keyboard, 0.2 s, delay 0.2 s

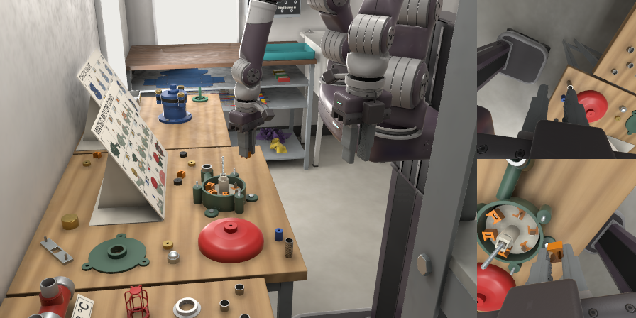R 20 557 1224, 0 100 0, 66 0 75, 18. L 221 385 827, -1 100 0, -94 -1 -35, 23. Base. Camera 1545, 0 43 90, 100 1 0

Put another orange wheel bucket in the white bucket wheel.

R> a26 f16 s9 e14 x18
